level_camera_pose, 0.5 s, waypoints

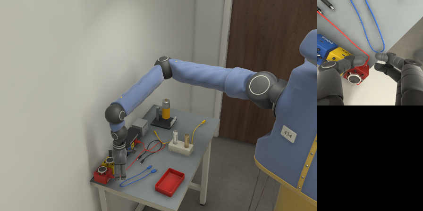R -217 1175 1195, -8 100 1, 18 3 -98, 23, tips 0 -24 158, 15 21 160, -15 22 160. Base. Camera 1243, -1 54 84, 100 2 0
R446794549492600501518503402023t500500500i500500500m500500500 B500500500

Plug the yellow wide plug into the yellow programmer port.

R446787548492600501518503402068t500478516i500524516m500523516
